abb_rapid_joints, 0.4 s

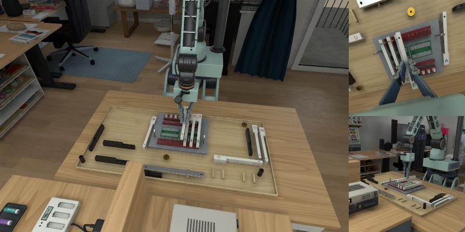R joints 3 25 3 122 -3 34 4, 434 3 104, 0 0 -100, -1 -100 0, 11. Torso joints 320. Base. Camera 1150 57 779, -73 -10 -68, -14 99 0
MoveAbsJ [2.6,24.9,3.5,121.5,-2.8,33.8,3.5], vmax, fine, tool0;
g_MoveTo 10.7;
Set_torso [319.8];
Set_base [0.0,0.0,0.0];

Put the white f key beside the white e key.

MoveAbsJ [2.6,25.8,3.4,121.7,-2.9,32.8,3.6], vmax, fine, tool0;
g_MoveTo 0.0;
